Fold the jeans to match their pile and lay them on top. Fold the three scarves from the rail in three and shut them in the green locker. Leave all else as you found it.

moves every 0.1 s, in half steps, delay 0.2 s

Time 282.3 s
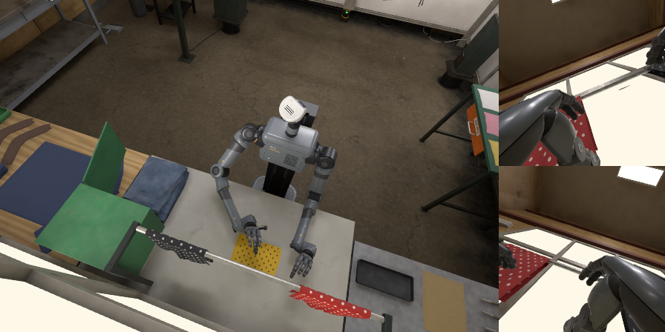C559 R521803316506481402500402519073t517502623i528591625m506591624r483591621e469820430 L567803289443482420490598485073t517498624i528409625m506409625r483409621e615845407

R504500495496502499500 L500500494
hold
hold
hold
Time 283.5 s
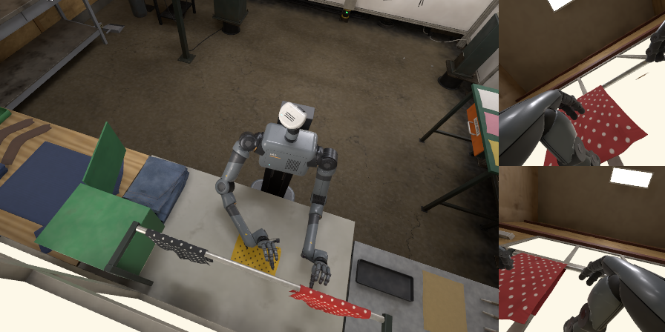C559 R544803299518476405496403524073t517502623i528591625m506591624r483591621e478821406 L593803279459476412490597479073t517498624i528409625m506409625r483409621e620843401

B517501535
L496496505 B509500518
R496496505
L494498504
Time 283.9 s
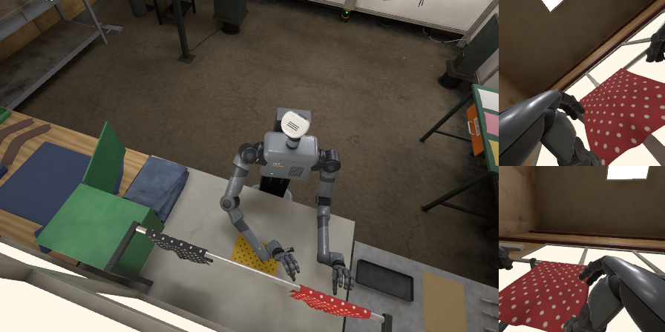C559 R565803287531476408493403523073t517502623i528591625m506591624r483591621e486821382 L616803274471476407493597478073t517498624i528409625m506409625r483409621e627843400

L495498503
hold
hold
hold
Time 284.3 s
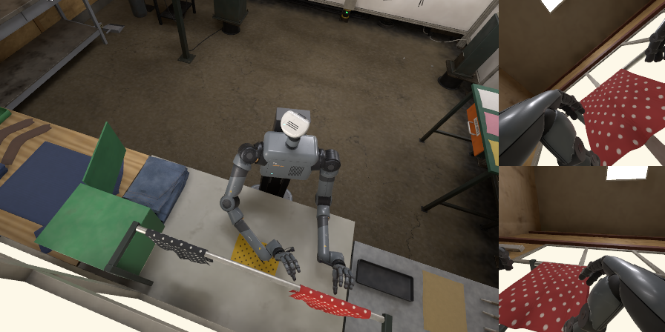C559 R564803288531476408492403523073t517502623i528591625m506591624r483591621e486821381 L615803275471476407493597477073t517498624i528409625m506409625r483409621e627843400

hold
Rt500501500i500499500m500499500r500499500 Li500501500r500501500
R499500496500502500500 L498500493t500499500m500501500
R500502487498506499500 L499502485497500501500e507492485
